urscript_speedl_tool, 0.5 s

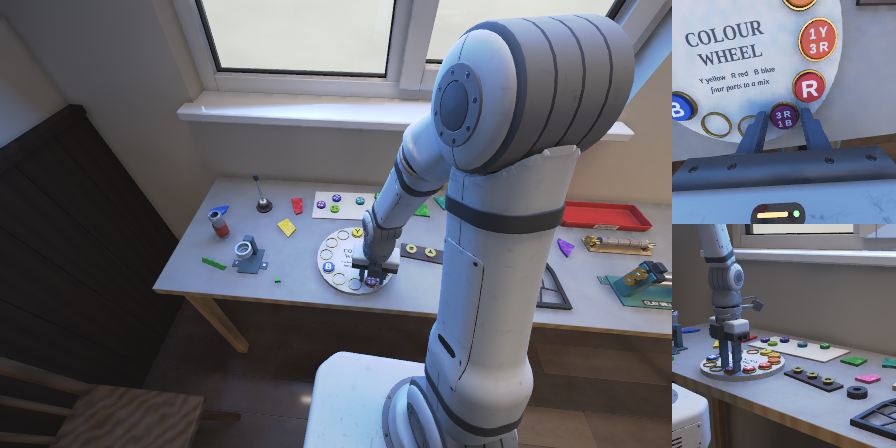R 97 648 360, 0 100 -1, 99 0 -16, 41. Camera 1442, 0 76 65, 100 0 0

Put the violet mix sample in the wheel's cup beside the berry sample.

speedl(in_tool([0.016, -0.011, -0.044, 0.02, 0.00, -0.07]), a=5)
rq_move(161)
